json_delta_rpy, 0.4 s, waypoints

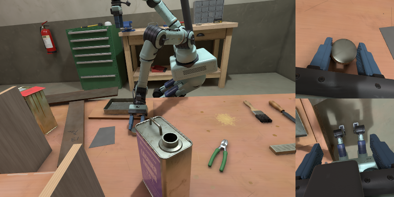R 364 3 486, 0 0 -100, 0 -100 0, 94. L 200 608 29, 7 82 -57, 100 -9 0, 48. Camera 41 1247 520, 12 -89 -45, -99 -9 -8

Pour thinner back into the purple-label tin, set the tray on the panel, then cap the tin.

{"right": {"position": {"x": 0.0, "y": -0.2, "z": 0.1}}, "left": {"position": {"x": -12.2, "y": 18.9, "z": 85.0}, "rotation": {"roll": -0.1, "pitch": 0.1, "yaw": -0.5}, "grip": 0.40}}
